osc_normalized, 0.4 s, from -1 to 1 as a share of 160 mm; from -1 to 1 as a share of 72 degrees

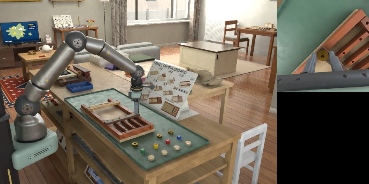R 530 -274 82, 0 0 -100, -85 -53 0, 33. Base. Camera -558 -1156 693, 73 59 -34, 63 -78 0

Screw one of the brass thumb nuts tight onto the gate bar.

[0.001, 0.000, 0.002, -0.001, -0.001, 0.627, 0.40, 0.000, 0.000, 0.000]
